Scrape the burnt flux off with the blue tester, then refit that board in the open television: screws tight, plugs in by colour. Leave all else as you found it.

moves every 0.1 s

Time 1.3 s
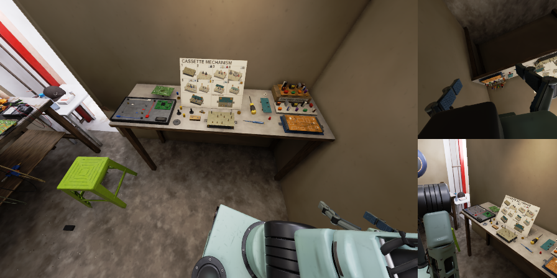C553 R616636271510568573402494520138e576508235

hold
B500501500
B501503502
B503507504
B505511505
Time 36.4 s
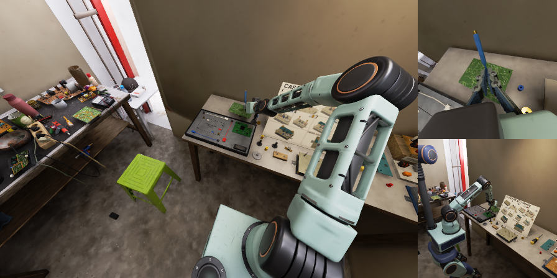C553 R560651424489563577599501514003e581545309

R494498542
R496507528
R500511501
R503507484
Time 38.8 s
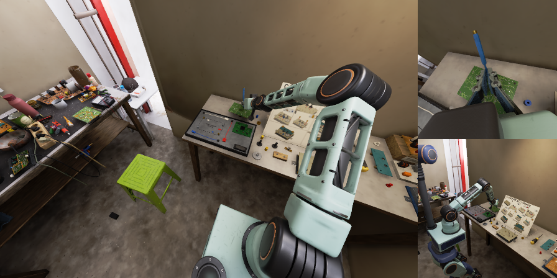C553 R559653431489562578599500514003e579550314

R503505481
R503505479
R502504479
R502499483
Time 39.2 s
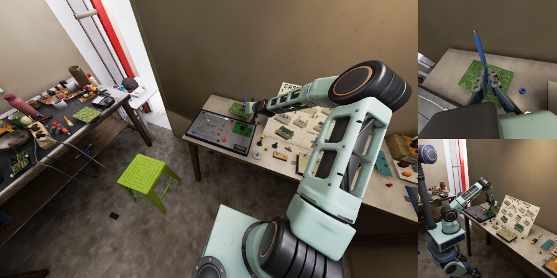C553 R560653423489562578599500514003e582547310

R501494493
R498493519
R495498538
R496507526
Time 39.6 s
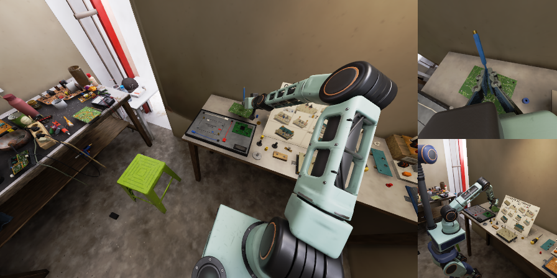C553 R558652432488564576599501514003e579548312

R500510500
R502506486
R502505484
R502505484
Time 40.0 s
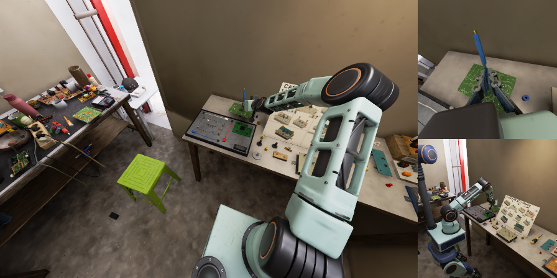C553 R559653428489562578599500514003e580549312

R502504484
R502499487
R501494493
R498493514
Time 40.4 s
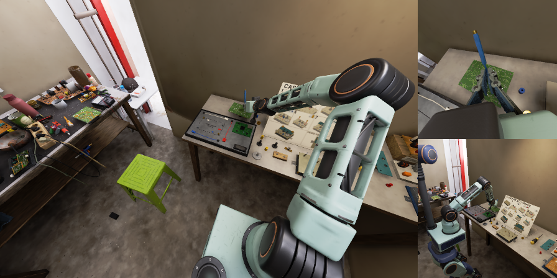C553 R560652425489563577599501514003e581546310

R495498531
R497507521
R500511499
R502507487
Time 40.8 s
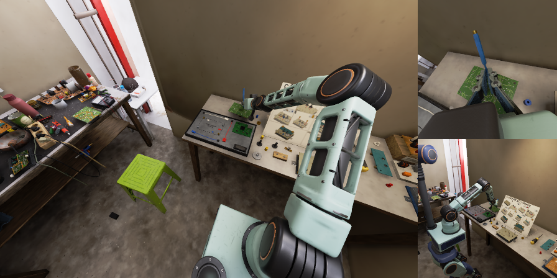C553 R558653431489562578599500514003e579550314

R502505485
R503505484
R503504484
R502499486
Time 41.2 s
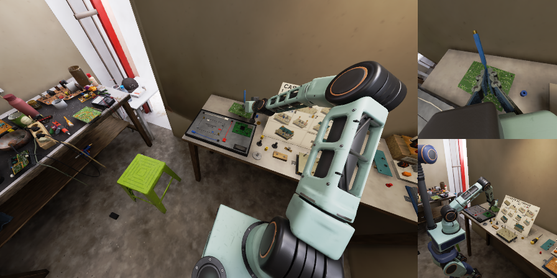C553 R559653425489562577599500514003e581548311

R502494490
R501493495
hold
R500499500
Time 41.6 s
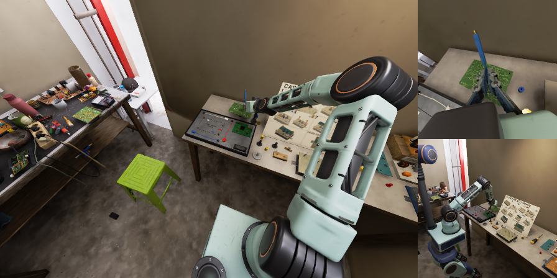C553 R560651423489563577599501514003e581545309

hold
hold
hold
R489497498498500499500
R476493495496500499500
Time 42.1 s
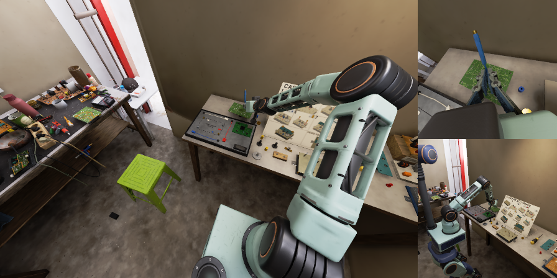C553 R558651423489564576599500514003e579544309

R463489492494500499500
R457487491492500499500
R455486491492500499500
R455486491492500499500
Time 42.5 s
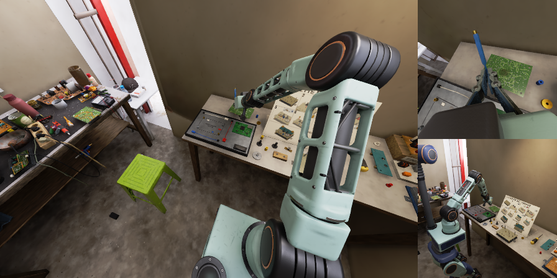C553 R541645419490571569599501514003e559534309

R465489492493500498500
R474492494495500499500
R487496497
R496499499
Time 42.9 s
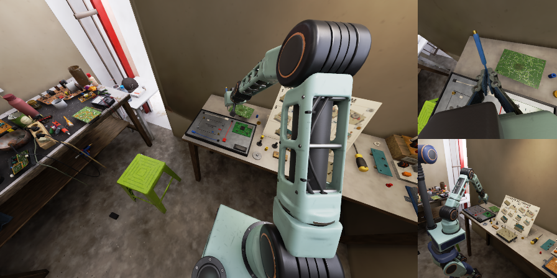C553 R529641417491576564599500514003e544529307

hold
hold
hold
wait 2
R510503508503500500500
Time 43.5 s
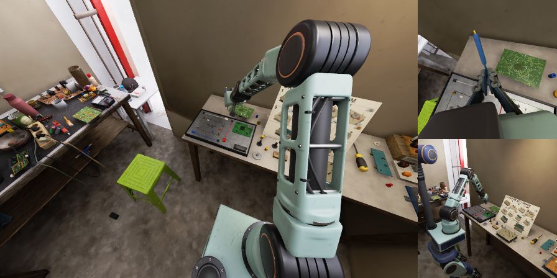C553 R529641416491576564599501514003e544529307

R520507516507500501500
R528510522510500501500
R531510524511500501500
R532510525512500502500
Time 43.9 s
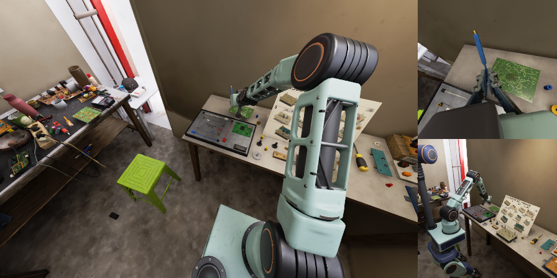C553 R540645425490568573599499514003e558537312

R532511524512500502500
R527510518510501502500
R519511511507501501500
R509511503
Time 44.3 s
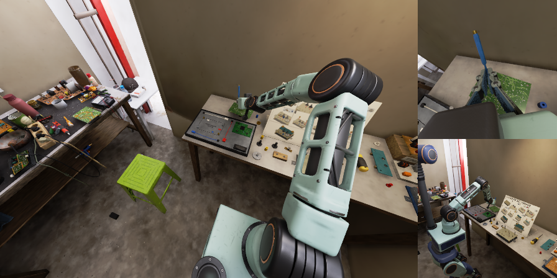C553 R550650432489558581599500513003e574549315

R503511497
R501507496
R500503498e506504499
Re504502499
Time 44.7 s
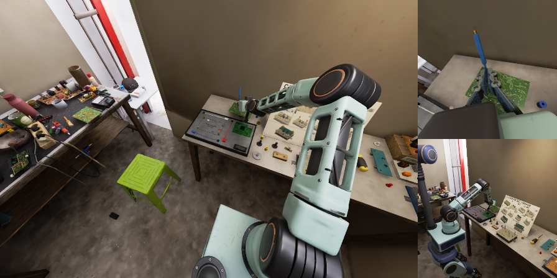C553 R552653432489556582599500513003e576551315

hold
hold
R500505497
R500506494
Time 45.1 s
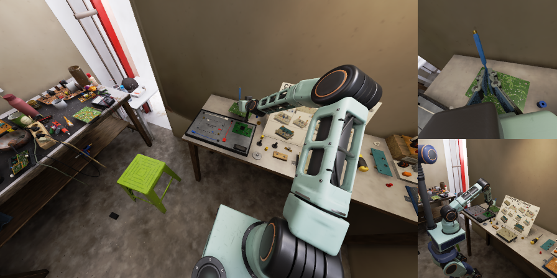C553 R552653432489556582599500513003e577552315

R502507486
R503507478
R503507474
R503505475
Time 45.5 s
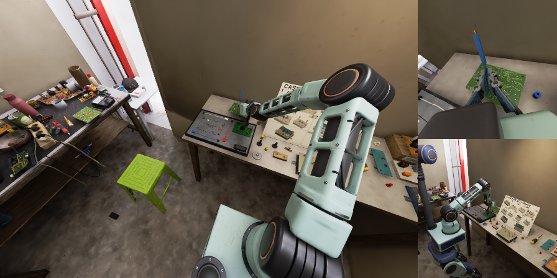C553 R552653425489554584599499513003e580549313

R503500481
R501495492
R497494523
R493498546
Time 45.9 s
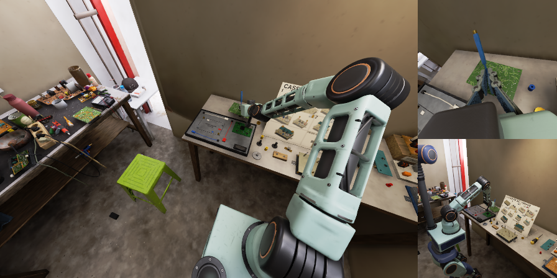C553 R553651425489556582599500513003e579547312

R496507532
R500510503
R503506483
R503506476
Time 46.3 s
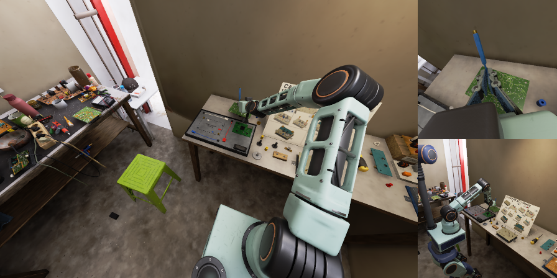C553 R552653431489555583599500513003e578551315

R503506474
R503505475
R503500480
R502494492
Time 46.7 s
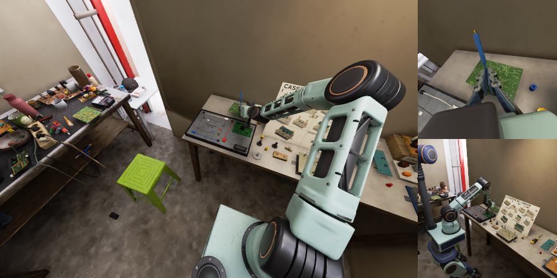C553 R553653421489556582599500513003e580547311

R498494521
R494499544
R495507530
R500510500
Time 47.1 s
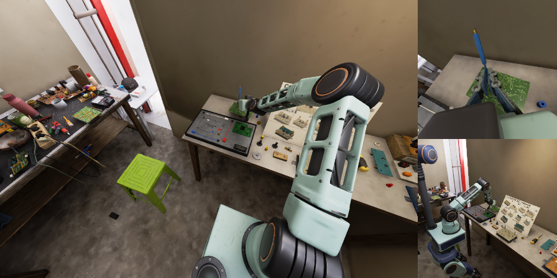C553 R551652432489557582599500513003e576550315

R503506484
R503506480
R503506478
R503505478
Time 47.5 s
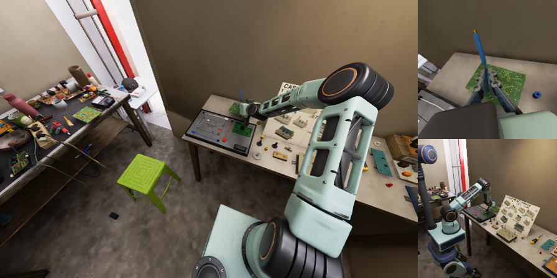C553 R552653426489555583599500513003e579549313

R502500482
R501494491
R498494518
R495498539
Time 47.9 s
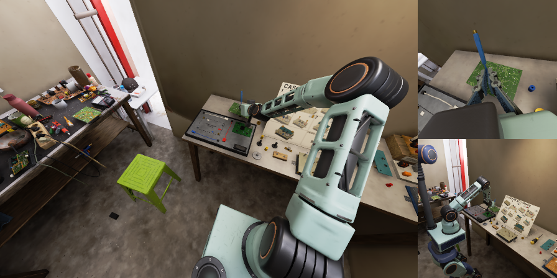C553 R553651425489556582599500513003e579547312

R496507526
R499510500
R502507485
R503506481
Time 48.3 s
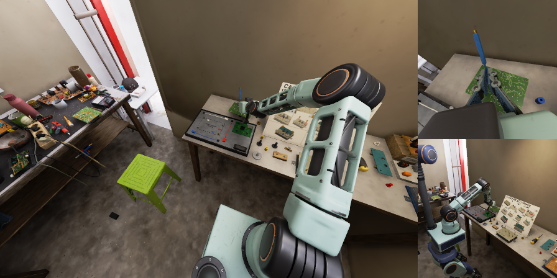C553 R552653429489555583599499513003e577550314

R503506480
R503505480
R502500483
R502494492
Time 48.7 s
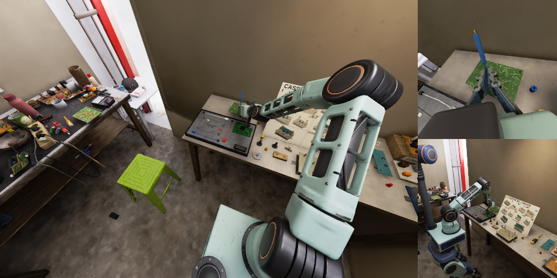C553 R553653422489556582599500513003e579547311

R503494522
R505498545
R504508530
R503510500
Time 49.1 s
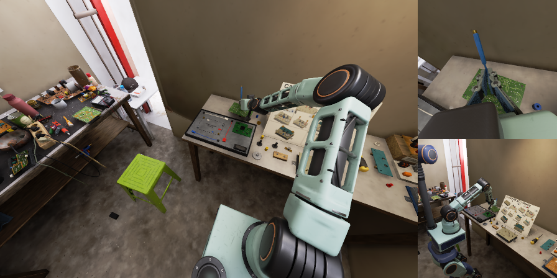C553 R554653433489557581599500513003e578551314

R503507482
R504506476
R503506474e512492489
R503505473e512492488
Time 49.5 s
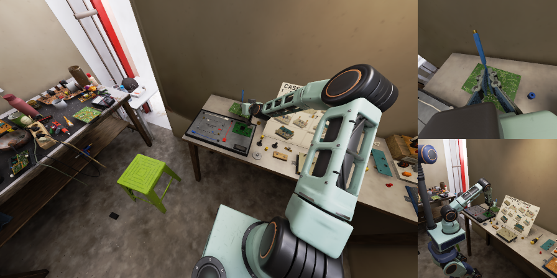C553 R556653426490555583599500513003e582549312

R503499480e507491490
R501494492e500490493
R497493523e490503508
R493499547e483519521
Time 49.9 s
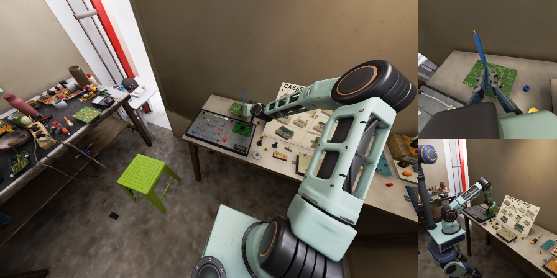C553 R556651425489556582599500513003e582548311

R495508533e488518517
R500511501e500508505
R503506482e508499496
R503506476e509493491
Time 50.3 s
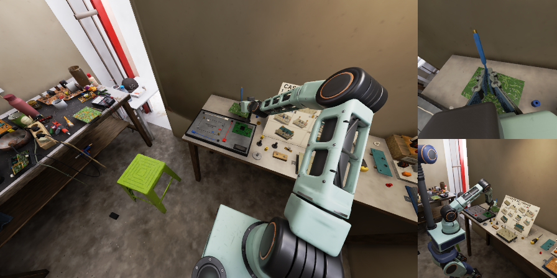C553 R555653431489555583599500513003e580552314

R504506474e508491490
R504505474e507490490
R503499480e503488490
R501494492e498489494
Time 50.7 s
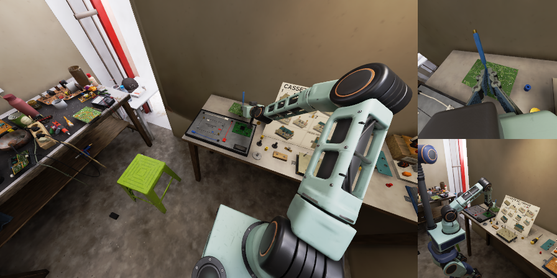C553 R556653422489555583599500513003e583548309

R497493523e490503508
R494499547e484519521
R495508532e489519517
R499510502e500509505
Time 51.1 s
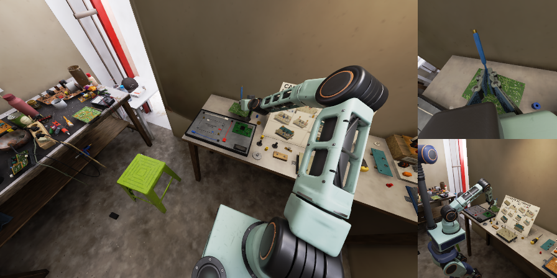C553 R554653432489557581599500513003e579552314

R503506483e508499496
R504506478e509494492
R504505475e507490490
R503504475e506490490
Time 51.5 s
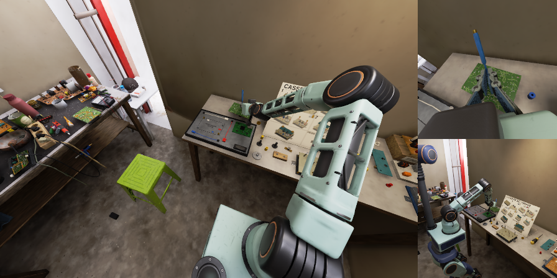C553 R556653426489555583599500513003e583550312

R502499481e503488491
R502494488e500487492
R501493495e500492495
R500497498e500497498
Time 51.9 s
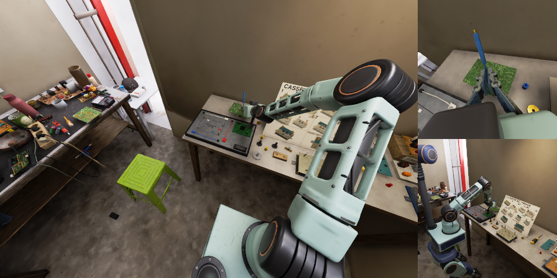C553 R557652420489557582599500513003e583546308

hold
hold
R497500527
R494502549
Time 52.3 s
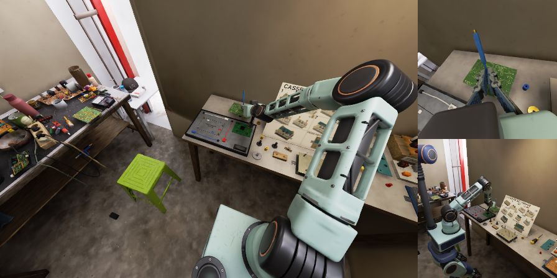C553 R556651425489556582599500513003e582548311

R495508532
R499510501501500500500
R503506484
R503506479
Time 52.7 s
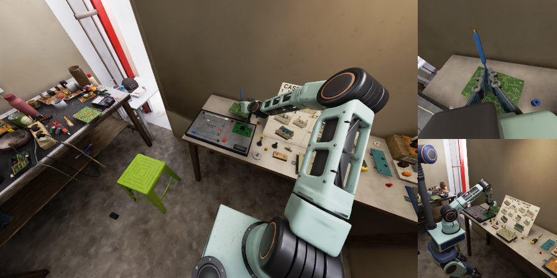C553 R555654431489555583599500513003e581552314

R503506476
R503504476
R502499482
R501494493
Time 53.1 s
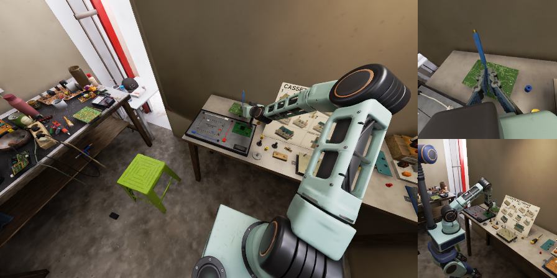C553 R556654422489555583599500513003e584548310

R498493521
R495498543
R496508529
R499510501
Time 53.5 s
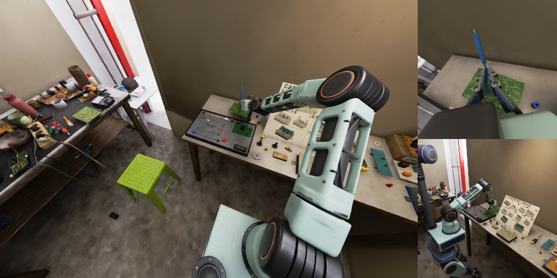C553 R555652432489557582599500514003e579552314

R503506484
R503505479
R503505477
R503504477
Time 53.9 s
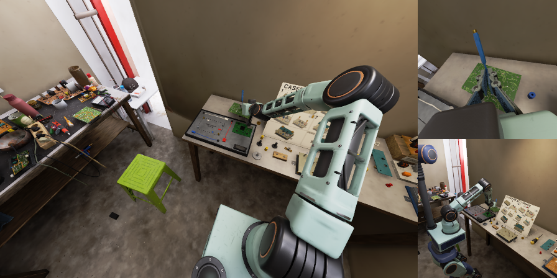C553 R555654427489555583599500513003e582550312

R502499482
R502494493
R504493521
R506498543
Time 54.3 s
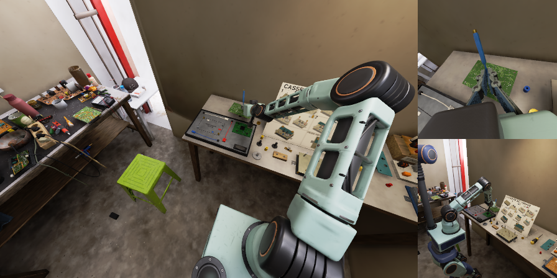C553 R557652425489556582599500513003e582548311

R505507529
R502511500
R502507484
R503505479
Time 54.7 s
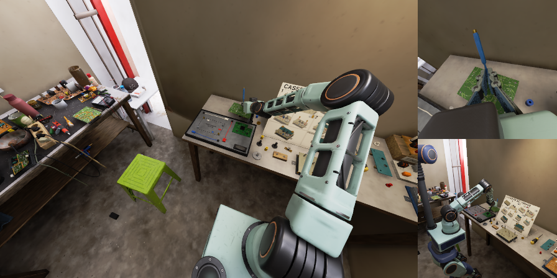C553 R558654430489555583599500513003e583553313

R503505478
R503504478
R502499483
R501494493
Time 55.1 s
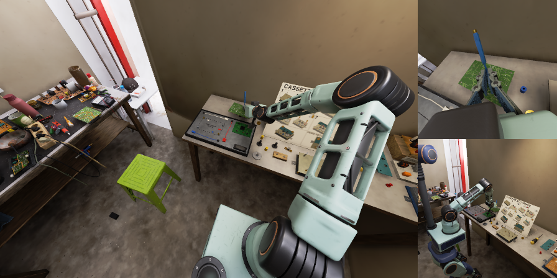C553 R559654422489555582599500513003e585549309

R498493520
R495498541
R496507528
R499511501
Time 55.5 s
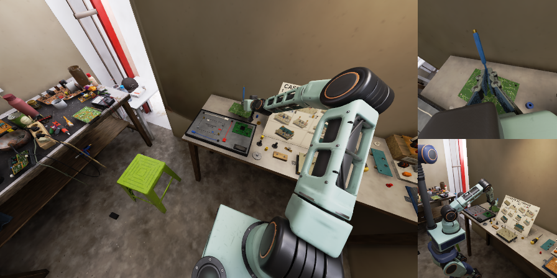C553 R558653432489557581599500514003e581552313

R503507484
R503505479
R503505478
R503504478
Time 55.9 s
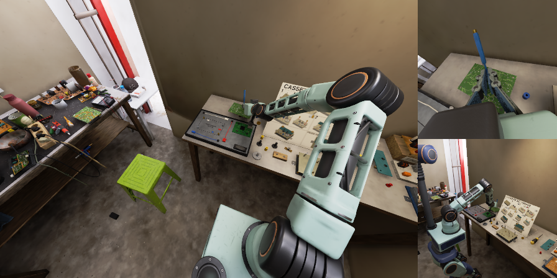C553 R559654426489555583599500513003e584551311

R502499483
R501494492
R498493519
R495498539
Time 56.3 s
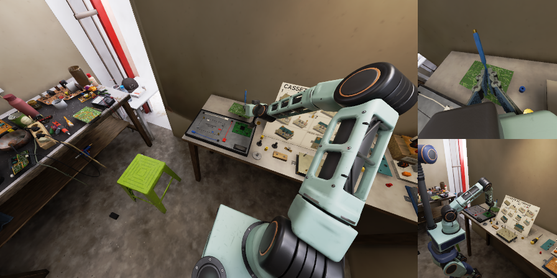C553 R559652422489556582599500513003e584548310

R496507527
R500511500
R503507484
R503505481e509496492
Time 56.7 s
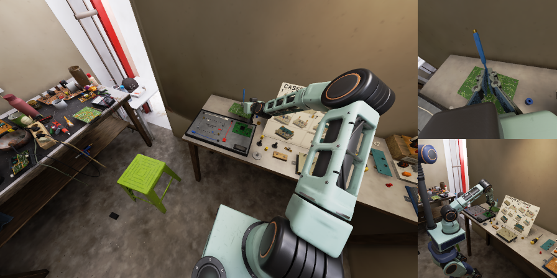C553 R558654429489555583599500513003e583552313

R502505480e508494491
R502504480
R502499483
R501494492
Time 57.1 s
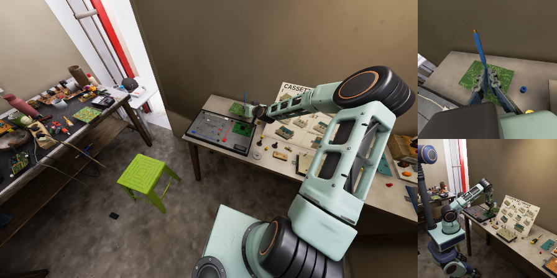C553 R559653422489556582599500513003e586549309

R498493518
R495498538
R496507526
R500511499
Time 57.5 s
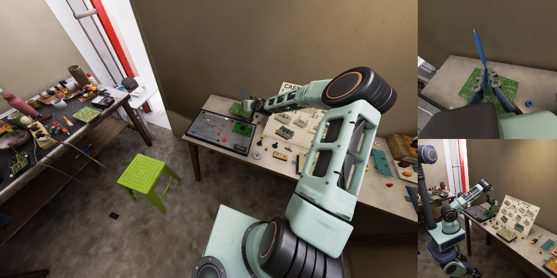C553 R558653431489557582599500514003e582552312

R502507487
R502505485
R502505485
R502504484
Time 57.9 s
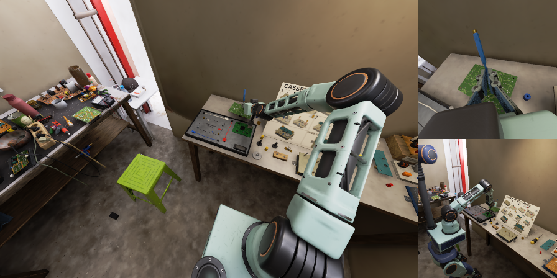C553 R558653427489555583599500513003e584551311

R502499487
R502494490
R501493495
R500497498
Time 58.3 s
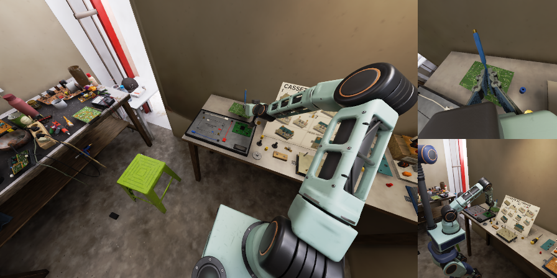C553 R559652423489556582599500513003e585547309

hold
hold
R489496498497500499500
R476492496494500499500
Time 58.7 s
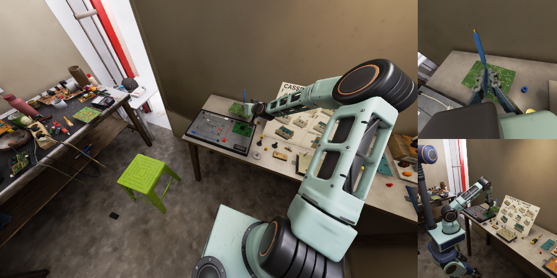C553 R556651422489558580599500514003e582546309

R464488493490500499500
R458487491488500498500
R455486491488500498500
R456486492489500498500
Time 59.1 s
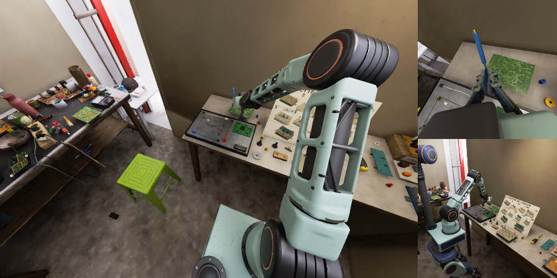C553 R538645418490571570599500514003e560534309

R464488493490500498500
R473490495493500499500
R486495498
R497499499499500500500
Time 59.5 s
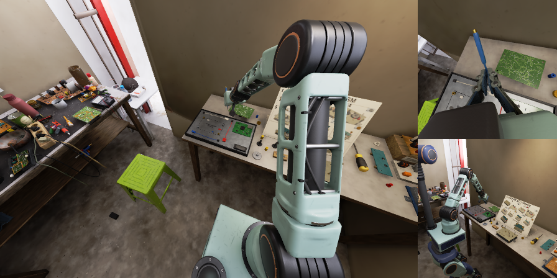C553 R529641417492576564599500513003e542529307

hold
hold
hold
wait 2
R509505506503500500500
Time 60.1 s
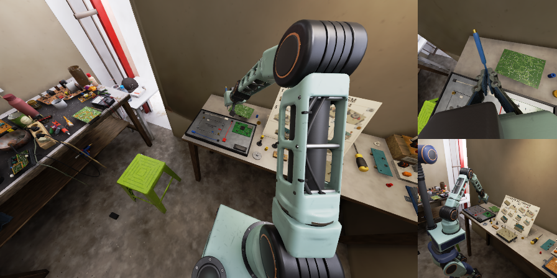C553 R529641417491577564599500514003e542529307

R518510513507500501500
R526513518510500502500
R530513520511500502500
R531513521512500502500
